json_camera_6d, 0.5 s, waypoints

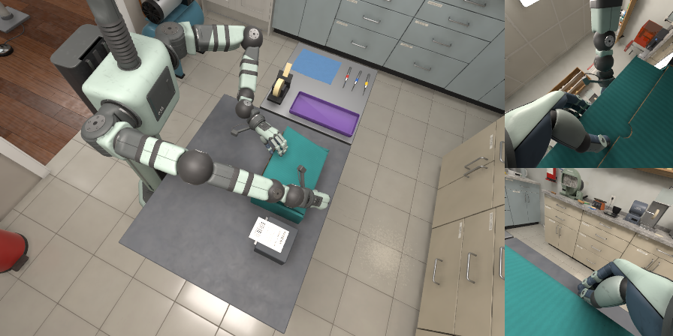R 235 96 919, 13 -5 99, 93 34 -10, 0, tips 12 36 104, 18 43 106, 3 42 106, -10 42 102. L 87 -57 931, 45 81 37, -49 -13 86, 47, tips 14 -10 105, 18 -70 106, 3 -69 105, -11 -66 102. Base. Camera 929, 5 -44 -89
{"right": {"position": [0.235, 0.096, 0.919], "rotation": [0.333, -0.939, -0.085, 0.934, 0.341, -0.103], "gripper": 0.000, "thumb": [0.012, 0.036, 0.104], "index": [0.018, 0.043, 0.106], "middle": [0.003, 0.042, 0.106], "ring": [-0.010, 0.042, 0.102]}, "left": {"position": [0.087, -0.057, 0.931], "rotation": [-0.752, 0.566, -0.339, -0.487, -0.130, 0.864], "gripper": 0.047, "thumb": [0.014, -0.010, 0.105], "index": [0.018, -0.070, 0.106], "middle": [0.003, -0.069, 0.105], "ring": [-0.011, -0.066, 0.102]}, "base": [0.000, 0.000, 0.000]}

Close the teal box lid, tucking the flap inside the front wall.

{"right": {"position": [0.235, 0.096, 0.921], "rotation": [0.343, -0.935, -0.085, 0.930, 0.351, -0.109], "gripper": 0.001, "thumb": [0.013, 0.039, 0.104], "index": [0.018, 0.040, 0.104], "middle": [0.003, 0.040, 0.105], "ring": [-0.010, 0.042, 0.102]}, "left": {"position": [0.085, -0.056, 0.939], "rotation": [-0.751, 0.570, -0.334, -0.505, -0.170, 0.846], "gripper": 0.025, "thumb": [0.013, -0.018, 0.104], "index": [0.017, -0.062, 0.105], "middle": [0.003, -0.064, 0.104], "ring": [-0.011, -0.061, 0.102]}, "base": [0.000, 0.001, 0.001]}
